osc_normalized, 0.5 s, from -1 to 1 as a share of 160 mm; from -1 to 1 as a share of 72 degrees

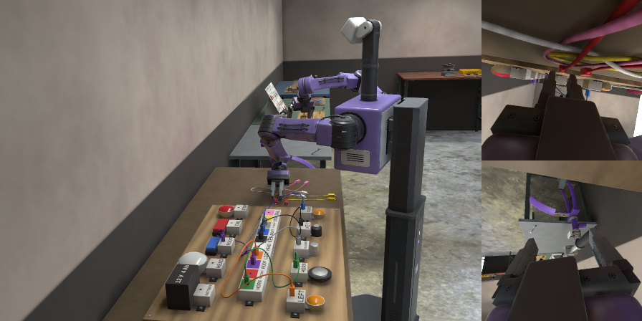R 467 -276 285, 39 -42 -82, 74 68 0, 94. L 389 135 33, -30 79 -54, -94 -35 0, 23. Base. Camera -438 1757 749, 50 -81 -29, -86 -51 -4

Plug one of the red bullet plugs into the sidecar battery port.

[0.000, 0.000, 0.000, 0.000, 0.000, 0.000, -1.00, -0.002, 0.000, -0.044, 0.000, 0.000, 0.000, 0.51, 0.000, 0.000, 0.000]
